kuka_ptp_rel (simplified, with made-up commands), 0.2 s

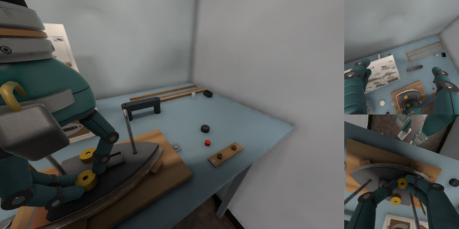R joints 130 14 -111 104 -67 47 148, 305 96 68, 0 0 -100, -68 73 0, 15, tips 0 -16 146, 12 16 147, -12 16 146. L joints 116 69 -68 99 -88 89 -32, 538 182 403, 50 -6 -86, -1 -100 6, 126, tips 0 75 145, 12 -74 147, -12 -74 147. Torso joints 471. Base. Head -8 32. Camera 196 -13 224, 84 -12 -53, -14 -99 0

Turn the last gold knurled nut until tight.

R: PTP_REL {A1 -1.51, A2 0.64, A3 1.60, A4 0.03, A5 -1.81, A6 1.94, A7 -11.88}
R: GRIP(18.7)
R: SET_thumb({thumb_x 0.0, thumb_y -4.7, thumb_z 1.1})
R: SET_index({index_x 0.0, index_y 5.0, index_z 1.0})
R: SET_middle({middle_x 0.0, middle_y 3.9, middle_z 0.8})
